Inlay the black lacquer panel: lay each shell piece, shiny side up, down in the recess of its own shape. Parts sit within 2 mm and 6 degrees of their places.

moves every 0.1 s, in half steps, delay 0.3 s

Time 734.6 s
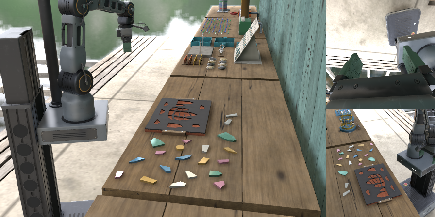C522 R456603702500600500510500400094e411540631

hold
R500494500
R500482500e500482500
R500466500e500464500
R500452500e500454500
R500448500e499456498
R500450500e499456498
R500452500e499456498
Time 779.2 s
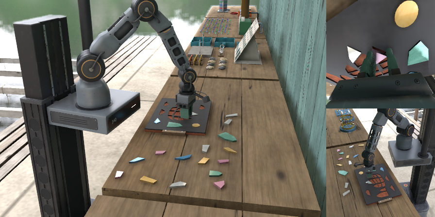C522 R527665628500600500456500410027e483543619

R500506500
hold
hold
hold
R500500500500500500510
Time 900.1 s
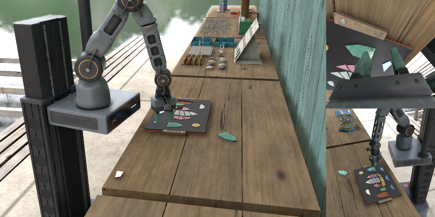C522 R498661601500600501408500461054e470531601

R454500380498464501500
R451500382500464500500
R448500382500464500500
R445500384498464501500
R445500384498462501500
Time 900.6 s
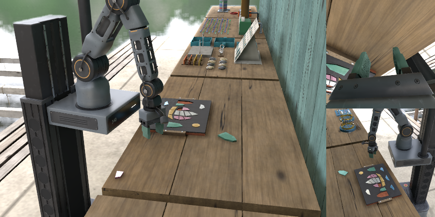C522 R487661570500600501425501434053e463531583

R443502385498462501500
R443502387498462501500
R445500395498464501500
R450500404497466499500
R459506417500472500500
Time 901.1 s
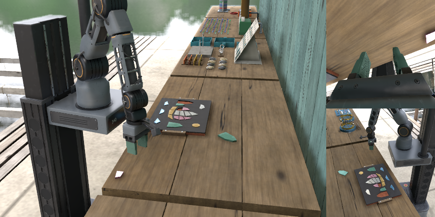C522 R474661543500600501448501414053e454533570

R468510433500478500500
R481516458498484501500
R489520479
R496516493
R499506498500500500500
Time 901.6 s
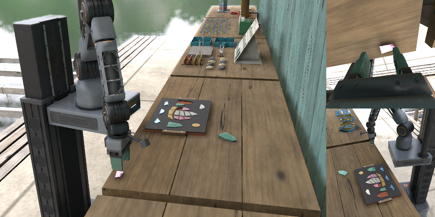C522 R461662519500600501475501403053e446539557

hold
hold
hold
hold
R500510500500500500494
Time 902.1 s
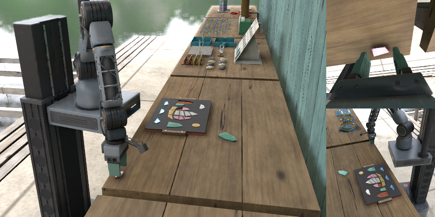C522 R460665518500600500477500403053e446541556

R500520500
R500522500
R500518500
R500512500
R500508500
hold
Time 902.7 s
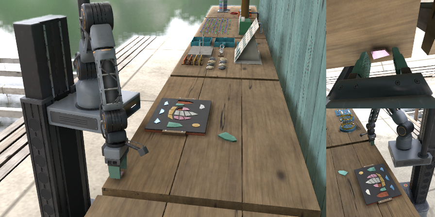C522 R460668517500600500477500403047e447543553

hold
R500500500500500500493
hold
hold
hold
R500500500500500500493
